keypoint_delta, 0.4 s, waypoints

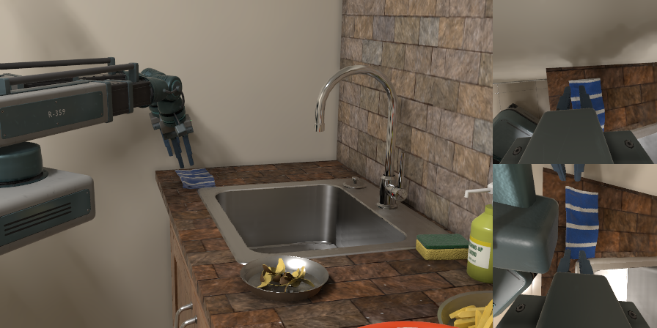R -167 412 1647, 16 92 36, 96 -24 17, 16. L -216 411 1790, 18 91 37, 94 -27 22, 16. Camera 486, 0 25 97, 100 0 0

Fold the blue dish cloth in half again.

R514505535488503491490516463 L448505446489511478488506477
